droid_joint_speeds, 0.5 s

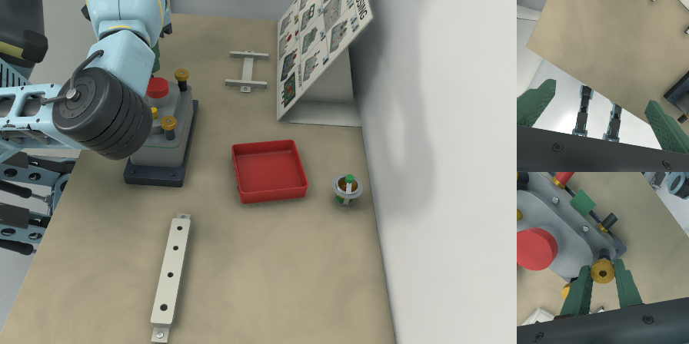R joints -27 135 98 118 120 -104 -138, 402 -184 149, 1 0 -100, -59 81 -1, 27. L joints 155 21 -79 85 -62 112 -107, 472 82 233, 0 0 -100, 0 -100 0, 110. Torso joints 273. Base. Camera 338 -941 661, 26 61 -75, 94 -33 5

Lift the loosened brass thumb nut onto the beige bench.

[0.30, 0.00, -0.58, -0.45, -0.06, 0.13, 1.25, 1.00, 0.00, 0.00, 0.00, 0.00, 0.00, 0.00, 0.00, 0.00, 0.000, 0.000, 0.000, 0.000]
